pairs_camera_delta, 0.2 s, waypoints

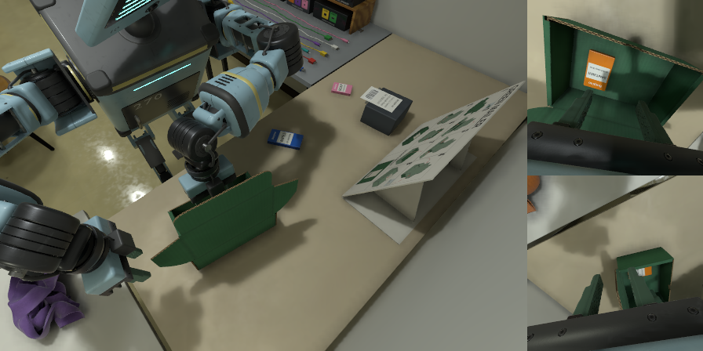R -235 167 525, 20 44 88, -52 -71 47, 40. L -109 71 681, 12 67 73, 81 -49 32, 66. Base. Camera 714, -3 -56 -83

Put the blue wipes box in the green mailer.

R: position x=+1 y=+0 z=-1 | L: position x=+46 y=-33 z=+14 rotation rx=+0.1 ry=-3.7 rz=-4.8 | base forward=+0 left=+0 turn_left=+0.0
